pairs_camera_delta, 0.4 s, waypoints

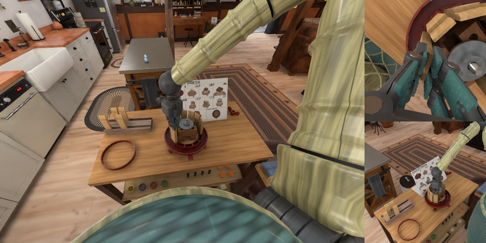R -43 15 650, 1 68 73, 78 -46 42, 8. Base. Camera 703, 0 -69 -72

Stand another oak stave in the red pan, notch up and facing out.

position x=+0 y=+7 z=+7 grip=-8 | base forward=+0 left=+0 turn_left=+0.0
